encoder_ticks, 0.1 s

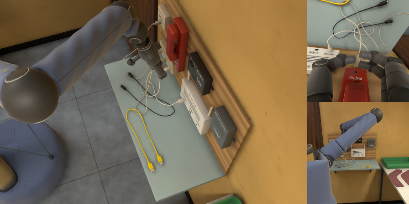R joints 13 124 -17 124 -57 11 58, 550 -662 164, 30 -13 -94, 42 91 1, 7, tips 0 -16 159, 15 13 160, -15 13 161. Torso joints 567. Base. Camera -101 -1177 1238, 41 34 -85, 64 -77 0
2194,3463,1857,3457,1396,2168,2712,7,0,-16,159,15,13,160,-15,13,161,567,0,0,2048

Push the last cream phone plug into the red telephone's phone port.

2190,3456,1860,3446,1404,2169,2685,0,0,-11,156,15,11,158,-15,9,159,567,0,0,2048
